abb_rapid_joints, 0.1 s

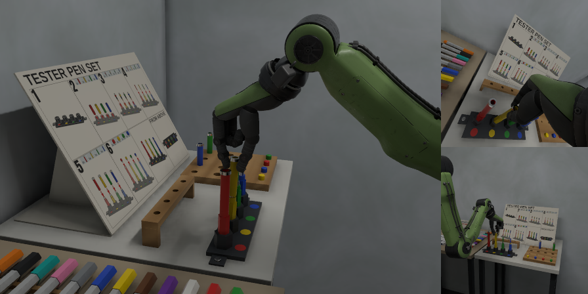R joints 0 11 129 -93 17, 448 -215 984, 2 -1 -100, 97 -24 2, 4, tips 16 33 125, 16 60 126, 7 44 72, -10 41 64. Torso joints 812. Camera 269 366 1208, 31 -90 -31, -94 -34 3
MoveAbsJ [0.4,10.6,129.3,-92.9,17.1], vmax, fine, tool0;
g_MoveTo 4.0;
Set_thumb [16.0,33.2,125.2];
Set_index [15.7,60.0,126.5];
Set_middle [6.8,44.4,72.5];
Set_ring [-9.8,41.5,64.4];
Set_torso [811.8];

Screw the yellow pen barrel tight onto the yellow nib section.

MoveAbsJ [0.5,10.6,129.3,-93.0,17.1], vmax, fine, tool0;
g_MoveTo 8.4;
Set_thumb [15.0,30.2,125.2];
Set_index [16.7,63.0,126.5];
Set_ring [-9.8,41.5,64.5];
